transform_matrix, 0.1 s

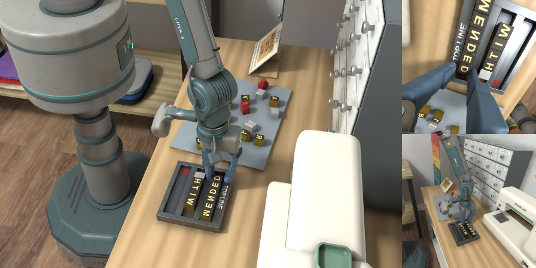R 440 -391 794, 0 0 -100, -99 16 0, 28. Camera 489 -1059 1581, -8 71 -70, 100 9 -2
matrix: -0.160 -0.987 0.003 0.440 -0.987 0.160 -0.003 -0.391 0.003 -0.004 -1.000 0.794; gripper: 0.028

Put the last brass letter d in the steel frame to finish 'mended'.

matrix: -0.163 -0.987 0.003 0.440 -0.987 0.163 -0.003 -0.391 0.003 -0.003 -1.000 0.794; gripper: 0.038
